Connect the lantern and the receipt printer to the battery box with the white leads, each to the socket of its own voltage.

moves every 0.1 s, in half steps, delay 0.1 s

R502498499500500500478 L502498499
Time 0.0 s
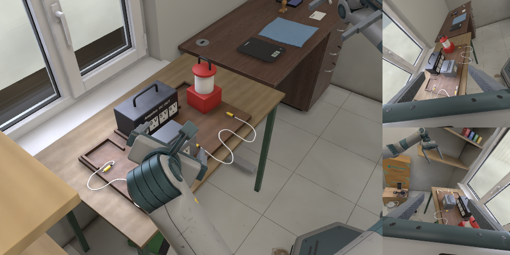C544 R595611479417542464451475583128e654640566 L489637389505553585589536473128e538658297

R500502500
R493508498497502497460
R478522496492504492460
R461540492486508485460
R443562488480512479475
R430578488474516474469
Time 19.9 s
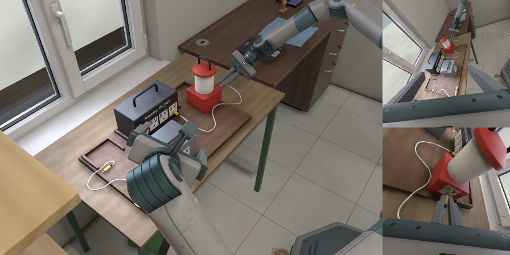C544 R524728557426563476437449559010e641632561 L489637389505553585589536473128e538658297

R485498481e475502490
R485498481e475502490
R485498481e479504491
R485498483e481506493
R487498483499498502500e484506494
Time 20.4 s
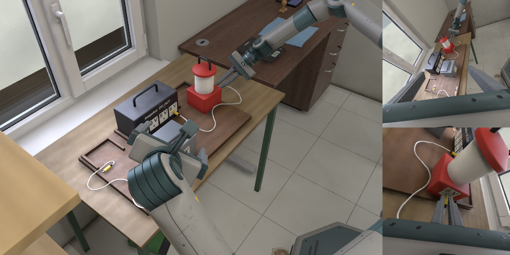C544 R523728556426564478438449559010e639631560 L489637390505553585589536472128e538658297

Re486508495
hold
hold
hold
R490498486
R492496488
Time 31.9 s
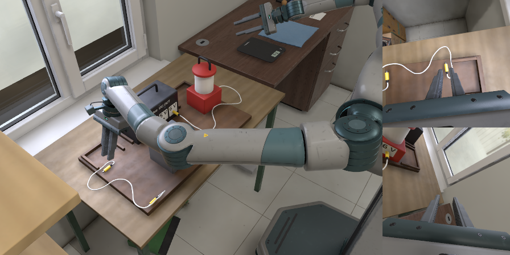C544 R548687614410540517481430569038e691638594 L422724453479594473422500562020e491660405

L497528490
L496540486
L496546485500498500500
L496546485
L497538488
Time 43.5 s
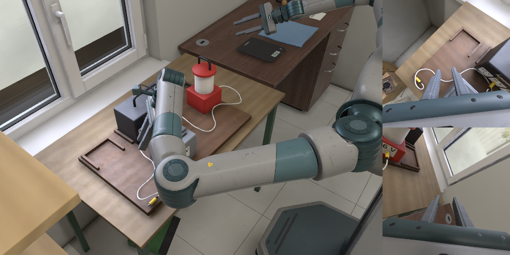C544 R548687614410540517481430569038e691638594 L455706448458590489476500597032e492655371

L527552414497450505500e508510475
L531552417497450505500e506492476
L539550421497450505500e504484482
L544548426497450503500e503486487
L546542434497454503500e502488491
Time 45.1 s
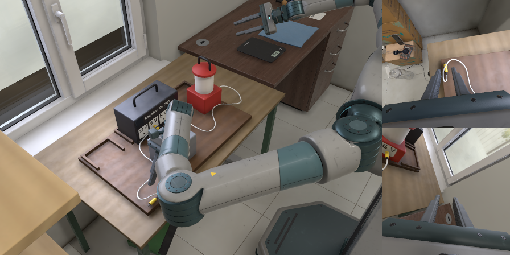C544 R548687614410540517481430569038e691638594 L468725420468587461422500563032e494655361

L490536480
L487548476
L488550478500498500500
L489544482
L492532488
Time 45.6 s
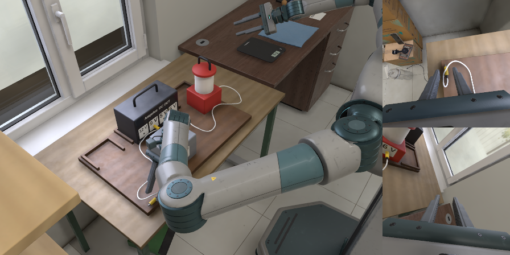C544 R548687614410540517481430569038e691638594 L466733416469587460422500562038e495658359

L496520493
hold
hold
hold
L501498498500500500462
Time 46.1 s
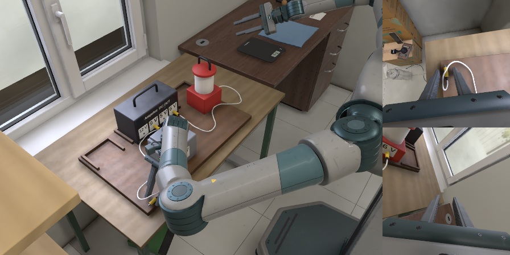C544 R548687614410540517481430569038e691638594 L465737415469586460421500562038e496660359

hold
hold
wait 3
L502494499
L502488501502504501500
L506476509505512503500
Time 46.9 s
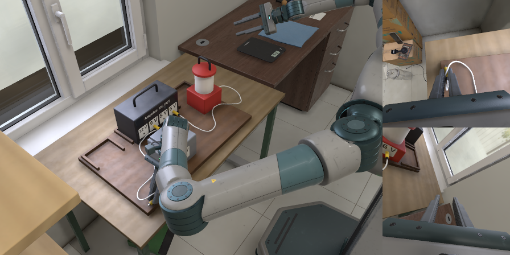C544 R548687614410540517481430569038e691638594 L465736415469586460421500562011e496660359

L510466516508524508500
L519460526514540513500
L528458534521556517500
L539464543528566519500e533480416
L548470549532572518500e541480408
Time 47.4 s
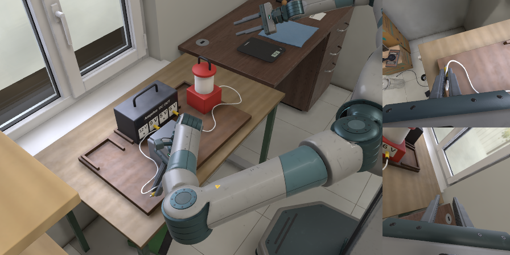C544 R548687614410540517481430569038e691638594 L468730420455586478439489579011e498658352

L556478553535576515500
L563484556537578513500
L567490556538576509500
L569494556539576506500
L565498555537572500500
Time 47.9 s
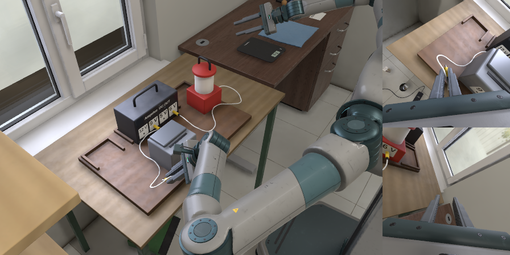C544 R548687614410540517481430569038e691638594 L480726431447581525488463592011e508655332

L562500552535568499500
L557502549532562496500
L552504548529560492500
L548506547528556490500
L542506547526554489500
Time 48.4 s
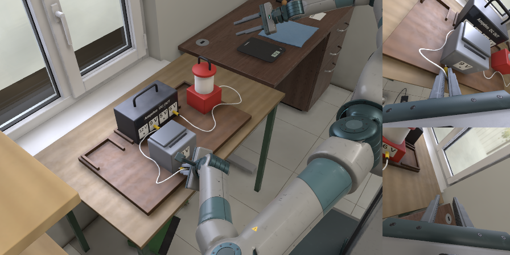C544 R548687614410540517481430569038e691638594 L492727441470572562527444578011e519654319

L530504542524546489500e487490512
L520504536518538491500
L512500530514530492500
L508500523511522495500
L504498515509516495500
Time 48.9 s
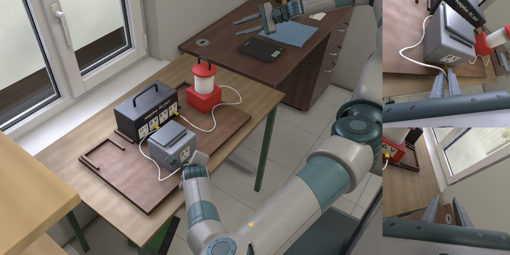C544 R548687614410540517481430568038e691638594 L498728449496564577543431559011e517652320

L502498508
hold
L502498501
hold
hold
hold
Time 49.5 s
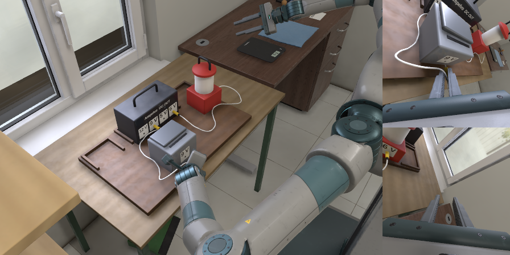C544 R548687614410540517481430569038e691638594 L498728451501561579545429554011e516652322

hold
hold
L502498501
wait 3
L500498500501500502500
L498498501
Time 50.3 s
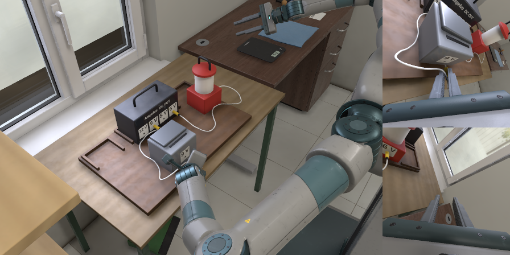C544 R548687614410540517481430569038e691638594 L498728451501561579545429554011e515652322

L497498503
L495500503501498502500
L493498506
L491498506
L488498509
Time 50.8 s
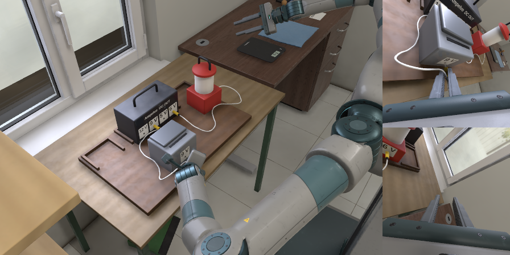C544 R548687614410540517481430569038e691638594 L497728452500561579545429554011e515652323

L486498510
L485498512
L483498513
L483498513
L483498513
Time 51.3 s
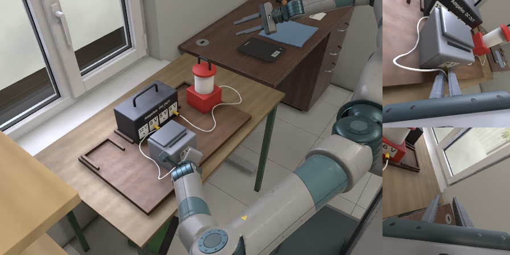C544 R548686614410540517481429568038e691638594 L495728454501562579545429555011e513653325

L483498513
hold
hold
hold
L497498503
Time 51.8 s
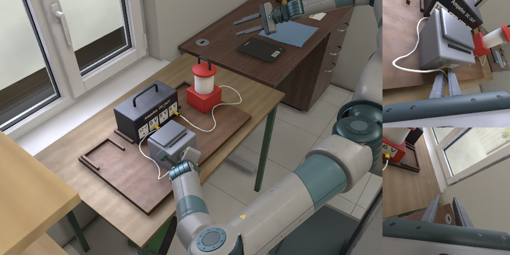C544 R548687614410540517481430568038e691638594 L494728454501562579545429555011e512653326

L502498499
L503498497
L504498499502498501515
hold
hold
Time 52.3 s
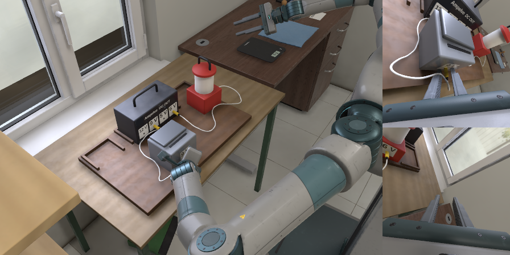C544 R548687615410540517481430569038e691638594 L494728455500561579545429554026e513653325

hold
L501496496
L502492491
L502486483500502500505
L504474468
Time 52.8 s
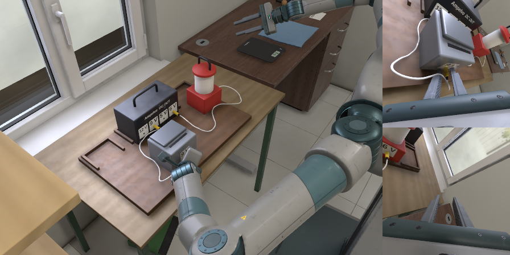C544 R548687614410540517481430569038e691638594 L494728454500561579545429554027e513653325

L503464456500500500503
L502454446
L503448441500500500504
L503438441
L504428445500500500503
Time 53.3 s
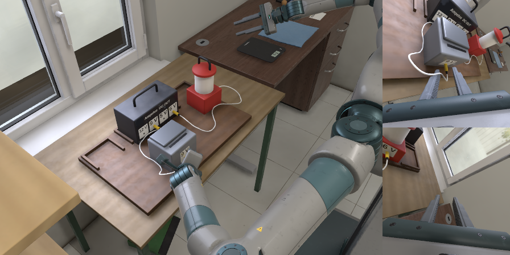C544 R548687614410540517481430568038e691638594 L494720444500561579545429554038e521650316

L503418449
L502418454
L503430464
L503448474
L502470485
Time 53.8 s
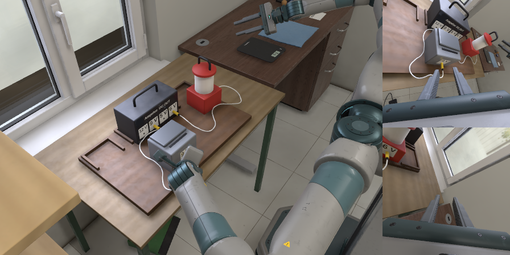C544 R548687614410540517481430568038e691638594 L494705435499561579545429555041e531647307

hold
hold
hold
hold
hold
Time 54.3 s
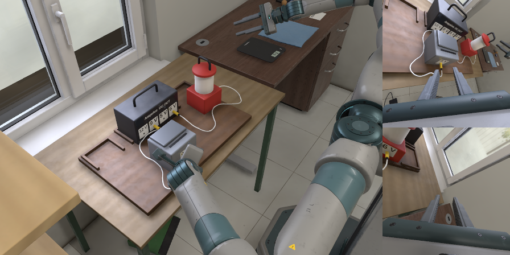C544 R548687614410540517481430569038e691638594 L494702433500561579545429555041e533646305

hold
hold
hold
hold
hold
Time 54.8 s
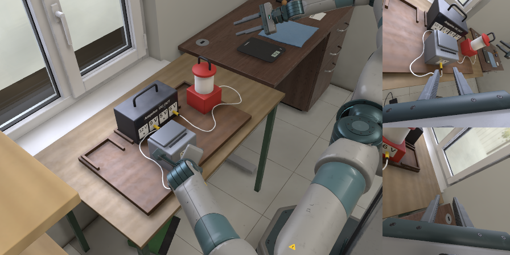C544 R548687614410540517481430568038e691638594 L494702433500561579545429555041e533646305

done
